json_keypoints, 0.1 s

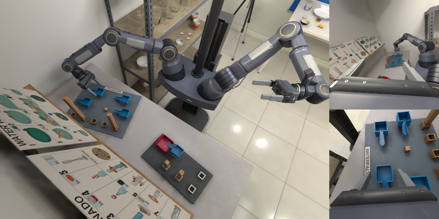R 458 -496 73, -17 55 -82, 96 29 0, 76. L 233 348 475, 44 -89 -7, -84 -39 -39, 110. Base. Camera 823 249 1021, -45 -26 -86, -56 83 4
{"right": {"points": [478.0, -561.6, 171.0, 412.1, -509.5, 72.7, 504.4, -481.6, 72.8]}, "left": {"points": [179.7, 455.6, 483.1, 178.6, 323.4, 449.3, 287.5, 373.5, 499.8]}, "base": [0.0, 0.0, 0.000]}

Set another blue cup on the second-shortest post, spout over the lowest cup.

{"right": {"points": [475.5, -553.6, 148.8, 409.7, -502.3, 49.9, 502.0, -474.5, 50.0]}, "left": {"points": [179.8, 455.6, 483.0, 178.7, 323.4, 449.3, 287.5, 373.5, 499.9]}, "base": [0.1, 0.1, 0.000]}
